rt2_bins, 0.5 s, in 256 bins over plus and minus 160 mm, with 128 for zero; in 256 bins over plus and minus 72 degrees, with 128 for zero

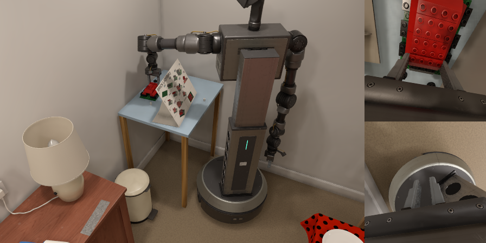R -71 -235 451, -16 0 -99, -89 43 15, 20. L 425 577 870, -1 -1 -100, 41 91 -1, 62. Base. Camera -1472 482 2042, 77 -5 -63, -6 -100 0

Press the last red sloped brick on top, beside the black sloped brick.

0 128 128 128 128 128 128 210 128 128 122 128 128 128 135 128 128 128
